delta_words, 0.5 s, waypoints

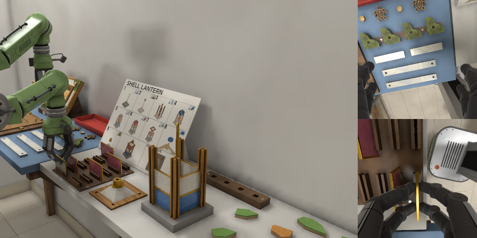R -392 500 1128, -1 100 0, -74 0 -67, 0, tips 18 -8 146, 18 9 146, -18 8 146, -18 -8 146. L -520 338 1403, 0 100 0, 47 0 -88, 126, tips 18 74 147, 18 -74 147, -18 -74 147, -18 74 147. Base. Camera 561, 0 30 95, 100 -1 0

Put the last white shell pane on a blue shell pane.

R right 13 up 46 near 7 cw 5 close 1t500509496i500487494m500488494r500513494 L right 0 tipaway 0 B500500500
